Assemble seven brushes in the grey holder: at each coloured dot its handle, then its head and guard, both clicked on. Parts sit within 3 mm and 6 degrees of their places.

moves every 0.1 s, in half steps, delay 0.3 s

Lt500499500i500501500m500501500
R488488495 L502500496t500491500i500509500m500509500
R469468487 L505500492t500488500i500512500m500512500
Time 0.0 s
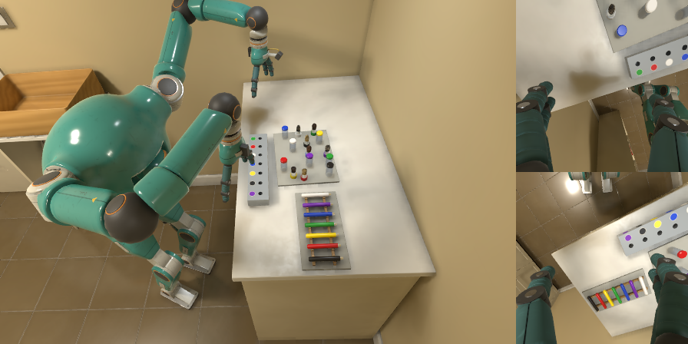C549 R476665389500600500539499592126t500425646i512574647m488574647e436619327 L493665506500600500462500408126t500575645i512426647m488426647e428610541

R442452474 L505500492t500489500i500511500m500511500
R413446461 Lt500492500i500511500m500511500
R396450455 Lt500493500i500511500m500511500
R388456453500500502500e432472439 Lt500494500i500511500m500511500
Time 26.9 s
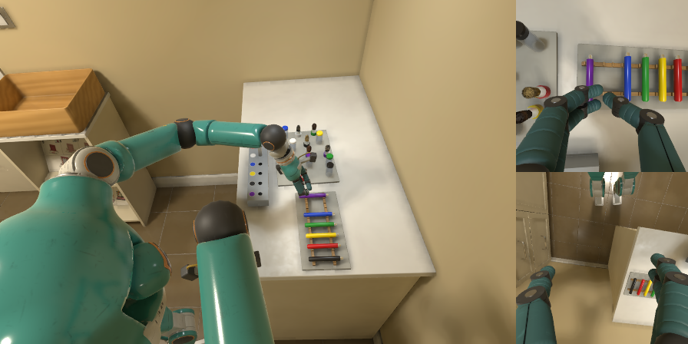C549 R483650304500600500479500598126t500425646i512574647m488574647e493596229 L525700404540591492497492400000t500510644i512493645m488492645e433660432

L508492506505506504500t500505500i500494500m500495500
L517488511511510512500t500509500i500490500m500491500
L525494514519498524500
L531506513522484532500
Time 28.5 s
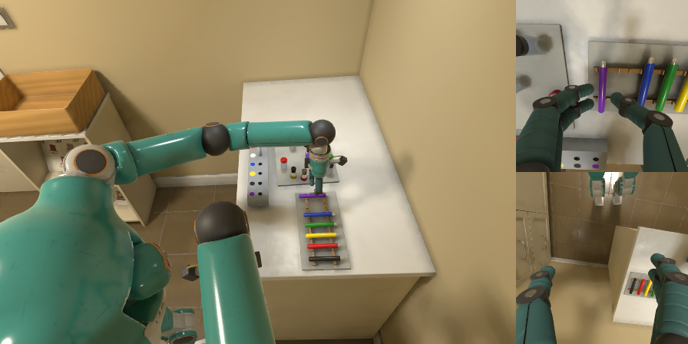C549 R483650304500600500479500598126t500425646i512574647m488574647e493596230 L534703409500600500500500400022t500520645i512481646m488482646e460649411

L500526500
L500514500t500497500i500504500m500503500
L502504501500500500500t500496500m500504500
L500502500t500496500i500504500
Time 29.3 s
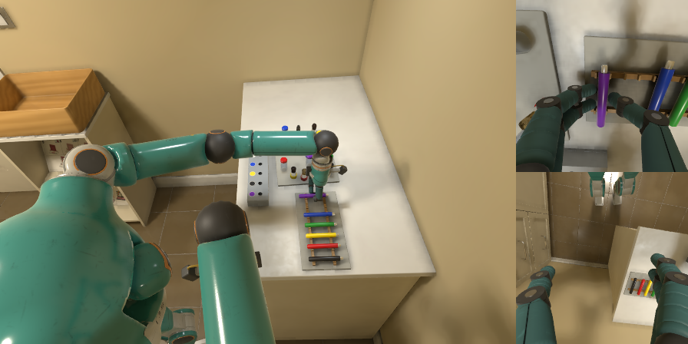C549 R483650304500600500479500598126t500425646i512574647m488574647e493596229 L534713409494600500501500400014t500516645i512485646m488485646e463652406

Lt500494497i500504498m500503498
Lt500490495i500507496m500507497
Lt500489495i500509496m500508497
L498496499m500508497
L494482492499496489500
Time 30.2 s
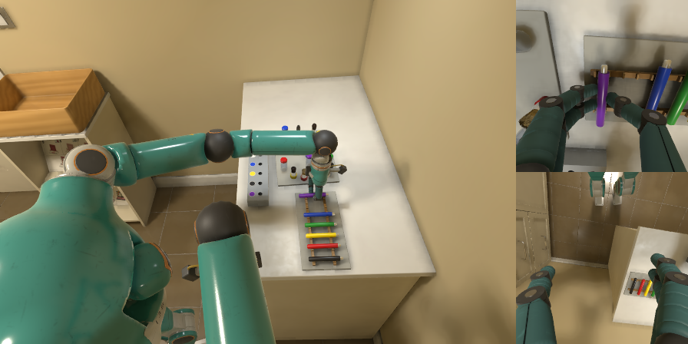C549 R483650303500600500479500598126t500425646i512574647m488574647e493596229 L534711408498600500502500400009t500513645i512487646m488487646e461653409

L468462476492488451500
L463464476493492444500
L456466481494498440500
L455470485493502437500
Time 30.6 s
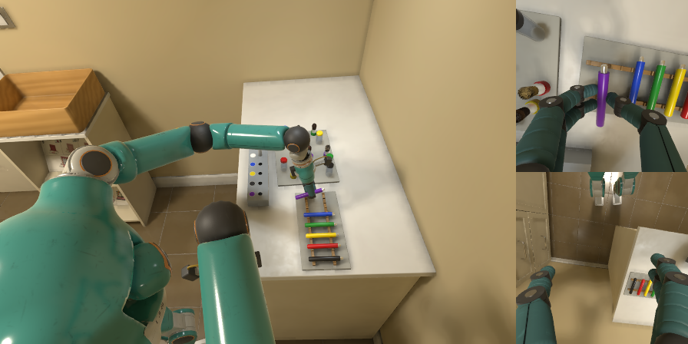C549 R483650304500600500479500598126t500425646i512574647m488574647e493596229 L529703404525597498512495401009t500513645i512487646m488487646e444658425

L454474492493508437500
L452478498493514437500
L445482506495516438500e354528505
L440486515498518441500e356524493
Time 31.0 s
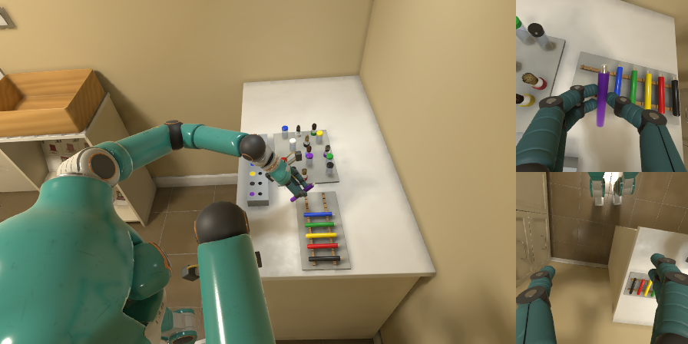C549 R483650304500600500479500598126t500425646i512574647m488574647e493596229 L521695400564577496511486402009t500513645i512487646m488487646e419665436

L431490525501518443500e364514484
L422498536504518449500e371504479
L414504545511514457500
L413512550516508466500
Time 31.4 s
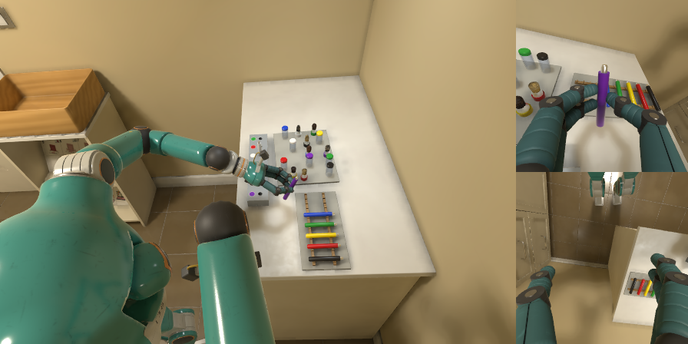C549 R483650304500600500479500598126t500425646i512574647m488574647e493596229 L510690400590541484491482402009t500513645i512487646m488487646e389671437

L432522540514504478500
L458526525509500487500
L481518513
L495506503501500498500
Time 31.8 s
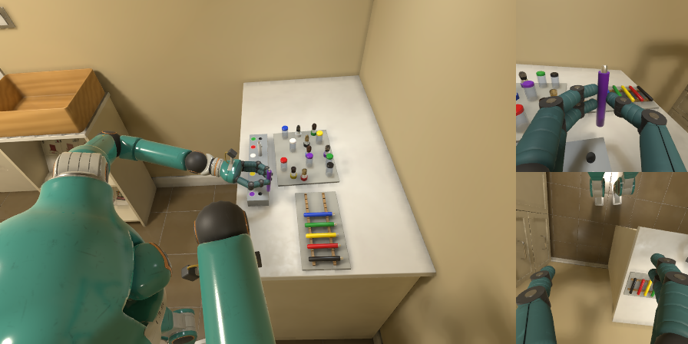C549 R483650304500600500479500598126t500425646i512574647m488574647e493596229 L493690408596513476476494403009t500513645i512487646m488487646e364669433

hold
hold
L501510496498500499500
L499518492497500497500
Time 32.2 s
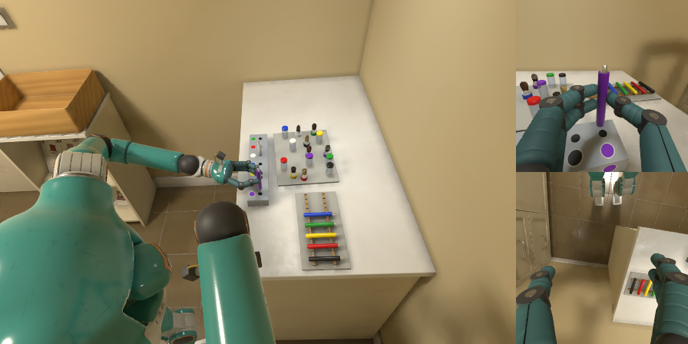C549 R483650304500600500480500598126t500425646i512574647m488574647e493596229 L487693411597508476476500403009t500513645i512487646m488487646e358669430

L498520493
L498520496
L500522500
L500524500
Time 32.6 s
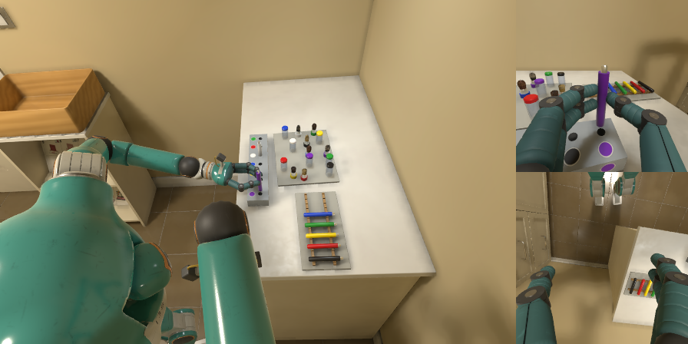C549 R483650304500600500479500598126t500425646i512574647m488574647e493596229 L487695410597506475475499403009t500513645i512487646m488487646e359671429

L501526498
L501526498
L500526500499500502500
L500522500
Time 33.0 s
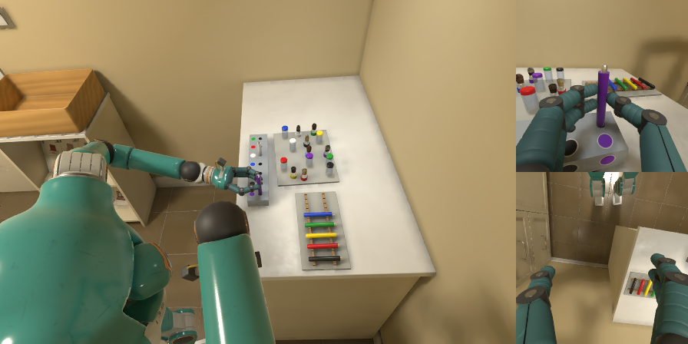C549 R483650304500600500479500598126t500425646i512574647m488574647e493596230 L487699410597506475476499403009t500513645i512487646m488487646e359674428

L500512500
hold
hold
Lt500495498i500504498m500504498
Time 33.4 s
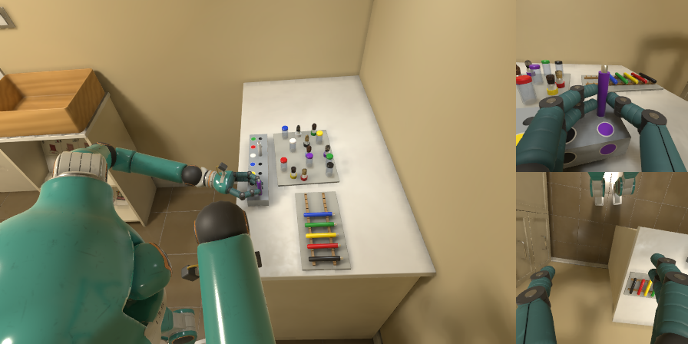C549 R483650304500600500479500598126t500425646i512574647m488574647e493596230 L487705410597507475476498403009t500513645i512487646m488487646e360676427

Lt500499500i500500501m500501500
Lt500502500i500498500m500499500
Lt500503500i500497500m500497500
Lt500504500i500496500m500496500
Li500497500
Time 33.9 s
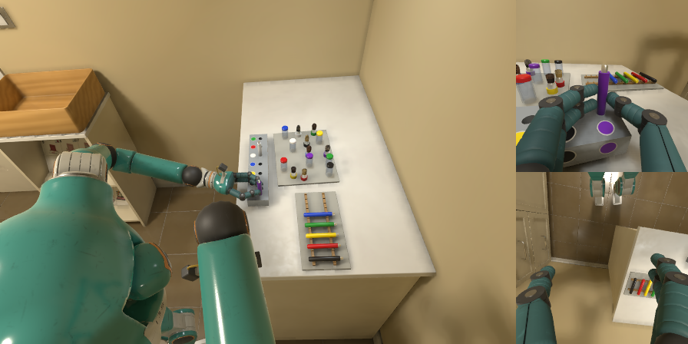C549 R483650304500600500479500598126t500425646i512574647m488574647e493596229 L487705410597507475476498403010t500514645i512487646m488487646e360676427

Li500497500
Lt500502500m500498500
hold
Li500499500
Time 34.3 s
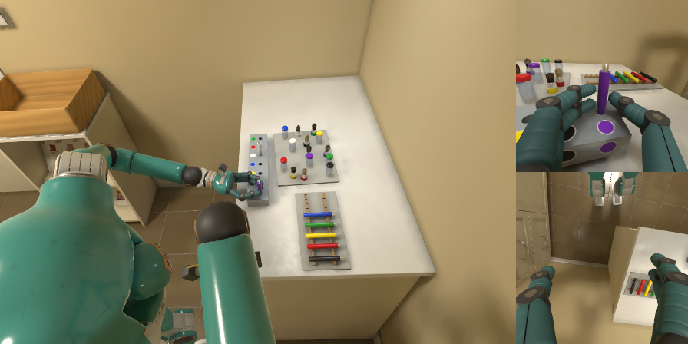C549 R483650304500600500479500598126t500425646i512574647m488574647e493596229 L486705410597507475476498403017t500518645i512483647m488483646e360676427

hold
hold
L513490498502498504500
L531474492504496511500
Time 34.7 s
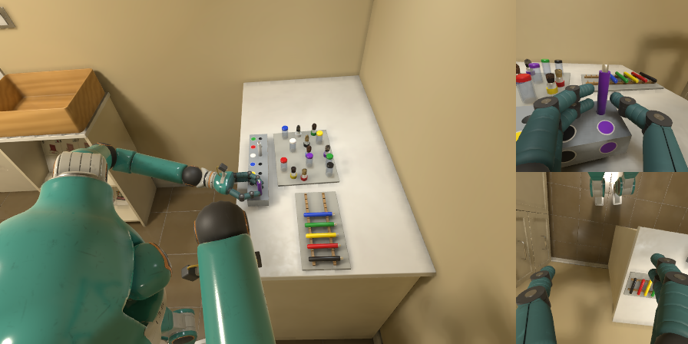C549 R483650304500600500479500598126t500425646i512574647m488574647e493596229 L487705410597507475476498403021t500520645i512482646m488481646e360676427

L558462484505492522500
L585456477506486534500e581498532
L594456470506482542500e615488540
L588462470505478546500e640470545
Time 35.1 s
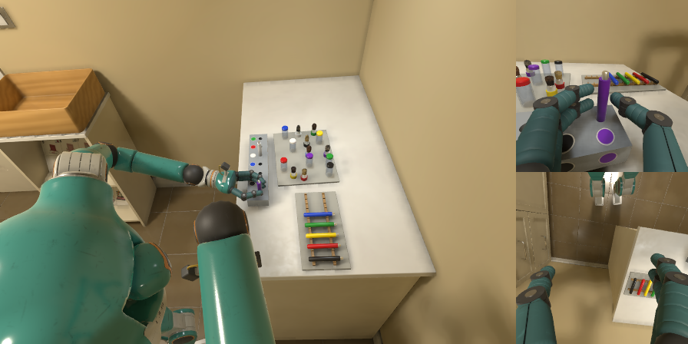C549 R483650304500600500479500598126t500425646i512574647m488574647e493596230 L490703409597510477477498403021t500520645i512481646m488481646e362676428

L580470474505476549500
L572480477504476554500
L566482478502476557500
L562486476499476560500
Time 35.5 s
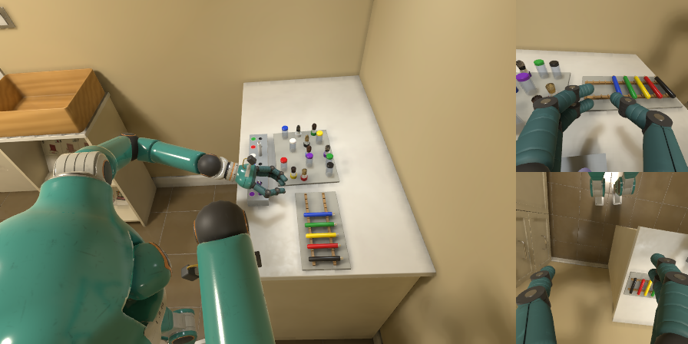C549 R483650304500600500479500598126t500425646i512574647m488574647e493596230 L508694404592538490490498401021t500520645i512481646m488481646e385673436

L558490475497478563500
L552496476495482564500
L546502476494488563500
L539510478492496559500
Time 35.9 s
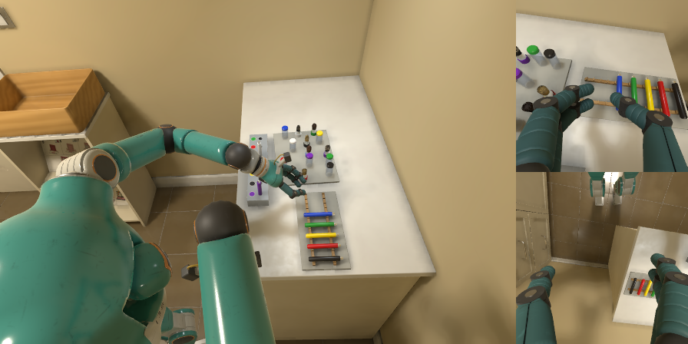C549 R483650304500600500479500598126t500425646i512574647m488574647e493596230 L522692400570572506510498400021t500520645i512481646m488481646e420667434

L532516480492504556500
L526524482494514550500
L523530483497520544500
L517536486499522538500
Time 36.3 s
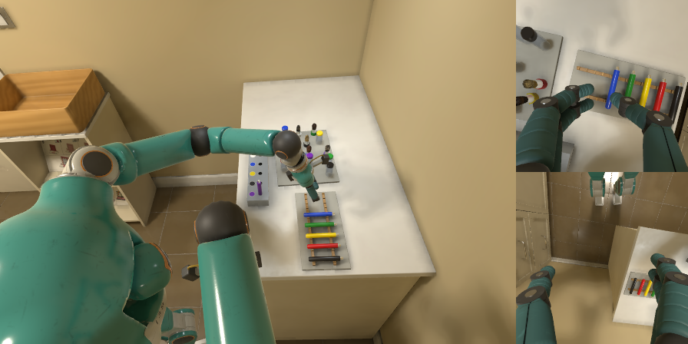C549 R483650304500600500479500598126t500425646i512574647m488574647e493596230 L530692395535594507519500402021t500520645i512481646m488481646e449659420

L512538489499520528500
L507536495500514518500
L503522500
L502506501502502501500
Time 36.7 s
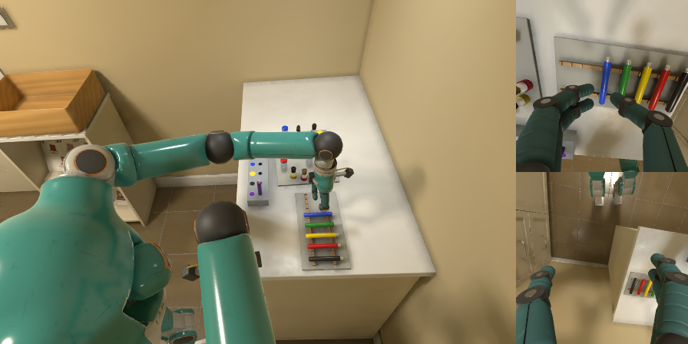C549 R483650304500600500479500598126t500425646i512574647m488574647e493596230 L535699390496600500506500400021t500520645i512481646m488481646e465651403

hold
hold
L497518500
L497534500500498500500
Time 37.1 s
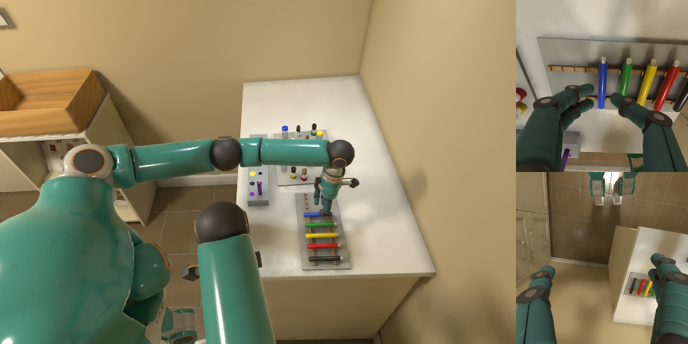C549 R483650304500600500479500598126t500425646i512574647m488574647e493596230 L536704390487599500499500400021t500520645i512481646m488481646e469649395

L498540499
L500538500
L500528500
L500512500t500497500i500504500m500503500
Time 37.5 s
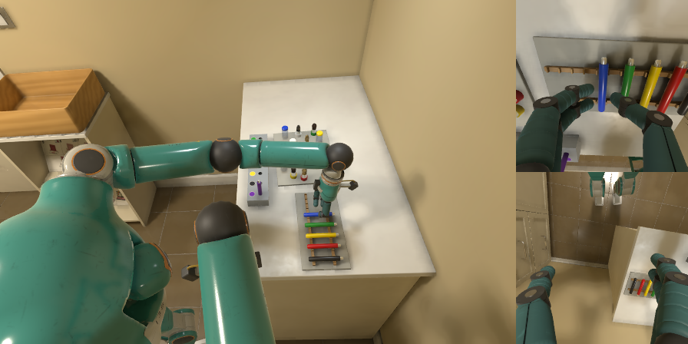C549 R483650304500600500479500598126t500425646i512574647m488574647e493596229 L536706390488599500500500400021t500520645i512481646m488481646e469650395

L500502500t500496500i500505500m500504500
Lt500496500m500504500
Lt500496500i500505500m500504500
Lt500496500i500505500m500504500
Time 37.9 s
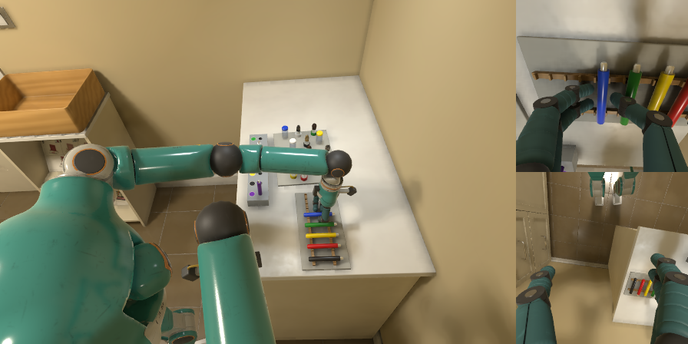C549 R483650304500600500479500598126t500425646i512574647m488574647e493596230 L536713390487599500500500400020t500519645i512482646m488482646e469652394

Lt500496500i500501500m500504500
Lt500498499i500502499m500501499
Lt500494497i500505497m500504498
Lt500490495i500509496m500507497
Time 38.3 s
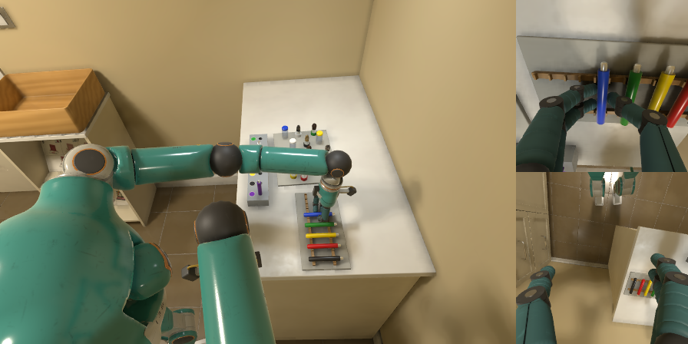C549 R483650304500600500479500598126t500425646i512574647m488574647e493596229 L536713390488599500500500400011t500515645i512487647m488486647e469653394

Lt500489495m500508497
L502496501t500490496i500509497m500508497
L499476504498498496500
L496454507495496488500
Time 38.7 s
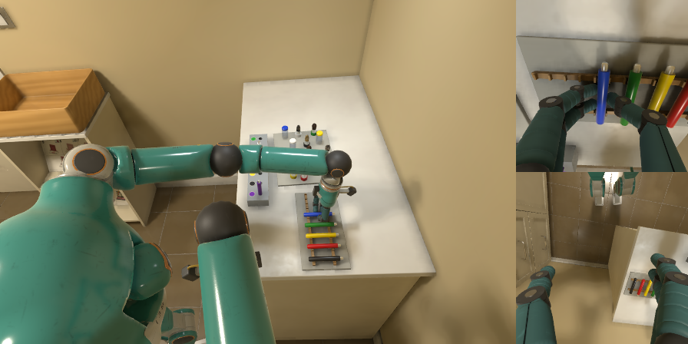C549 R483650304500600500480500598126t500425646i512574647m488574647e493596229 L536713390488599500500500400009t500513645i512487646m488487646e469653394

L491454516489490475500e453514583
L485464524486486464500
L481470531484484457500
L479468537482482450500
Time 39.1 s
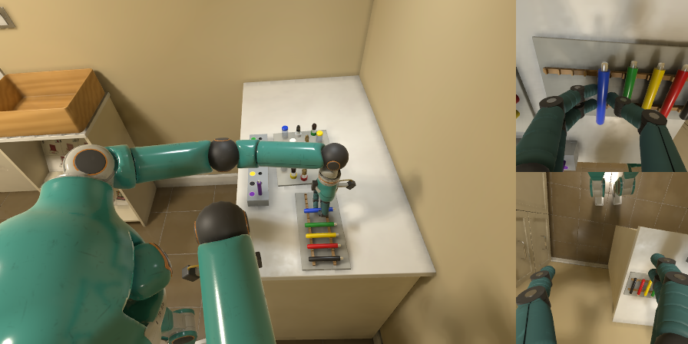C549 R483650303500600500479500598126t500425646i512574647m488574647e493596229 L536707391494600498502498400009t500513645i512488646m488487646e467653399

L474468543483480446500
L467472548484478442500
L461472556487476441500
L450474565490476447500
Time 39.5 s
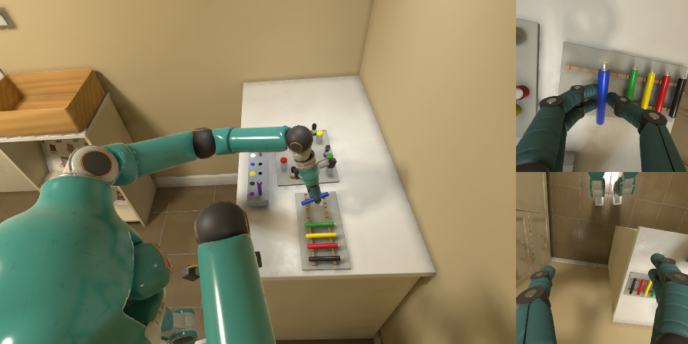C549 R483650304500600500479500598126t500425646i512574647m488574647e493596229 L533700397524597489511486402009t500513645i512488646m488487646e449660420

L437476575496478452500
L424482580504482461500
L416490581512488471500
L411498577520492473500
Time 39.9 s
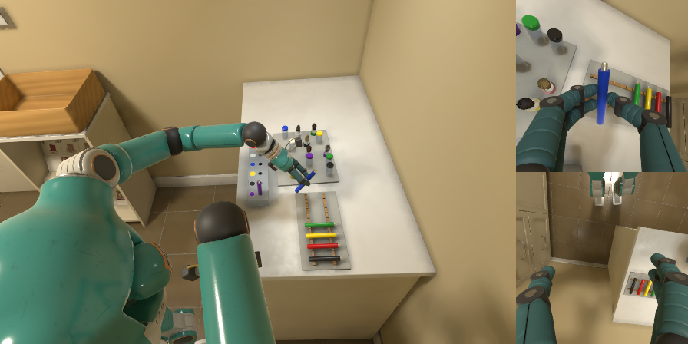C549 R483650304500600500479500598126t500425646i512574647m488574647e493596229 L523693410566575490519471406009t500513645i512488646m488487646e420669434

L411506571527496471500
L414512564530498465500
L421516559531500461500
L428520557531502458500
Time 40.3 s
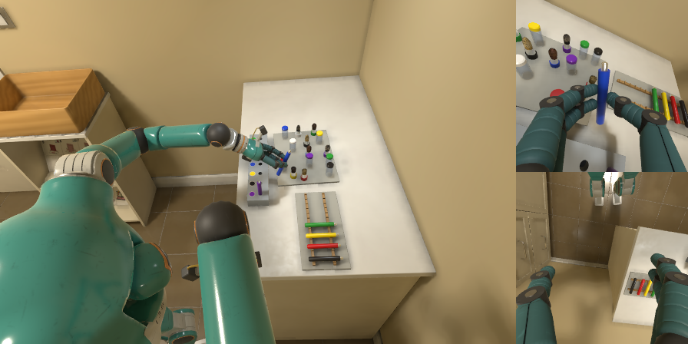C549 R483650304500600500479500598126t500425646i512574647m488574647e493596229 L506690427582557503520477405009t500513645i512488646m488487646e389670438

L440522549528502458500
L462524536521502466500
L483520523512502476500
L497512510505500488500
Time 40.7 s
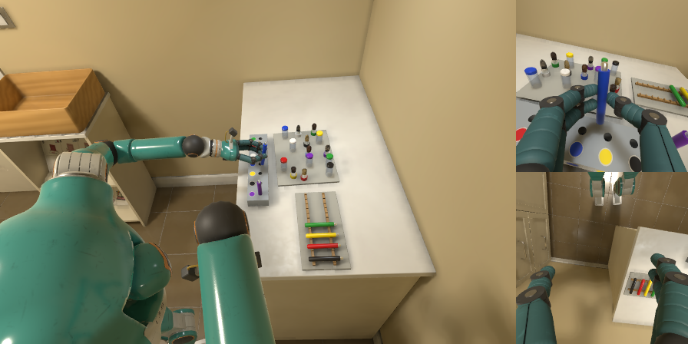C549 R483650304500600500480500598126t500425646i512574647m488574647e493596229 L492692438594533511514491401009t500513645i512488646m488487646e362675429

hold
hold
L504506498498500499500
L506514500498500496500
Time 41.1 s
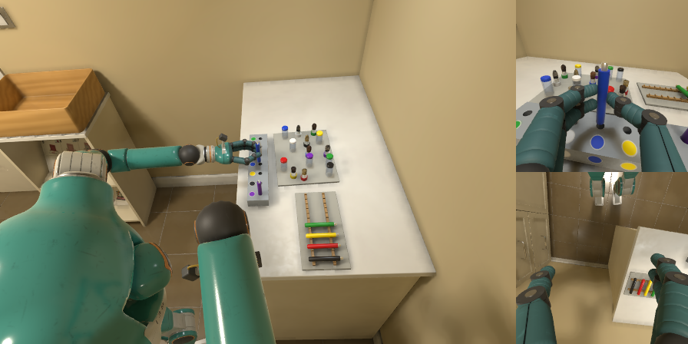C549 R483650304500600500480500598126t500425646i512574647m488574647e493596229 L486696444598514512513500401009t500513645i512488646m488487646e356678423

L506520500
L503522500
L501526498
L498528499
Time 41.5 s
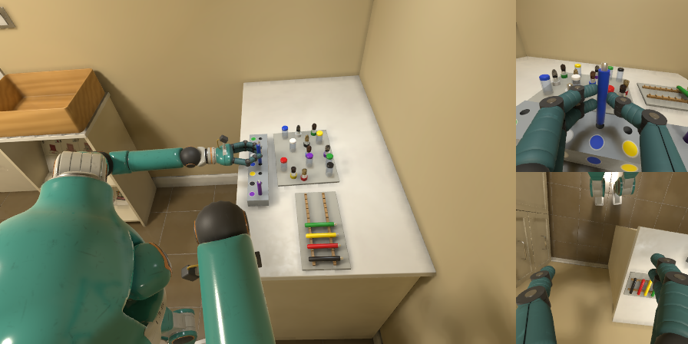C549 R483650304500600500479500598126t500425646i512574647m488574647e493596229 L487697444598512513513499401009t500513645i512488646m488487646e357680422

L500526500
L501520498
L500512500
L500504500
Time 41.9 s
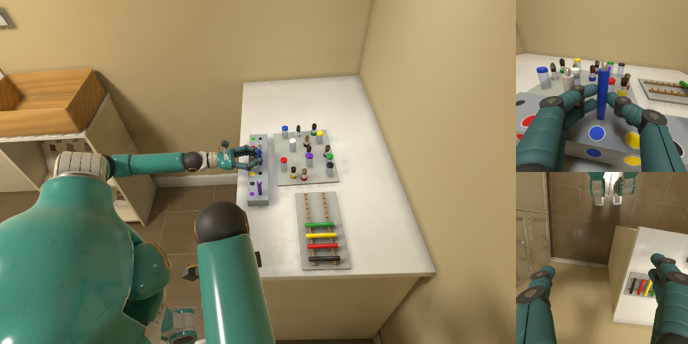C549 R483650304500600500479500598126t500425646i512574647m488574647e493596230 L487703444598512513513499401009t500513645i512488646m488487646e358682420

hold
hold
Lt500495498i500504498m500504498
Lt500501500i500501500m500501500
Lt500502500i500498500m500498500
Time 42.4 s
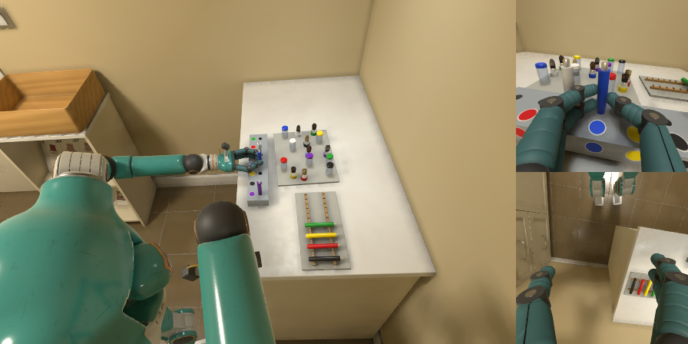C549 R483650304500600500479500598126t500425646i512574647m488574647e493596230 L487705444598512513513499401009t500513645i512488646m488487646e358683420

Lt500503500i500497500m500497500
Lt500503500i500496500m500496500
hold
Lt500502500i500497500
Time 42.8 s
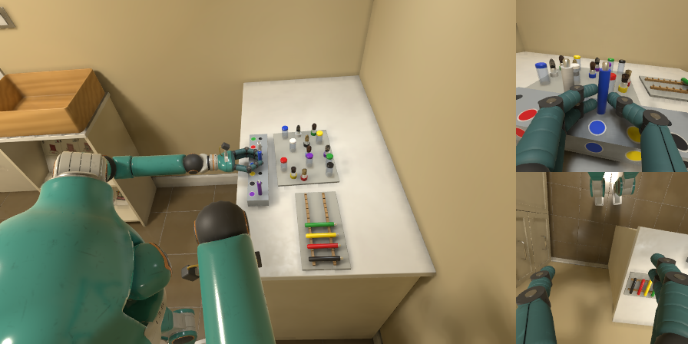C549 R483650304500600500479500598126t500425646i512574647m488574647e493596230 L487705444598512513513499401012t500516645i512486646m488486646e358683420

Lt500502500m500498500
Li500498500
hold
hold
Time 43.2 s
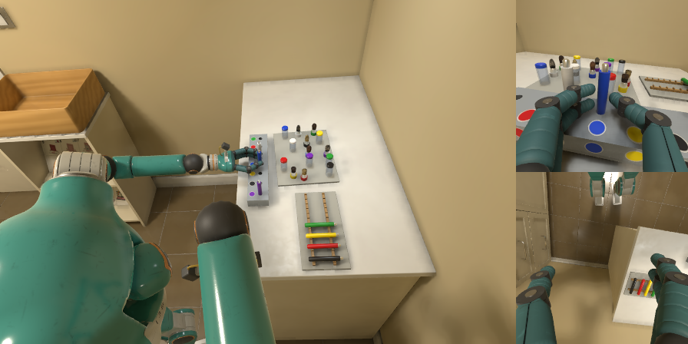C549 R483650304500600500479500598126t500425646i512574647m488574647e493596229 L487705444598512513513499401018t500518645i512483646m488483646e358683420

hold
L486490498
L463474497
L452452488497500503500
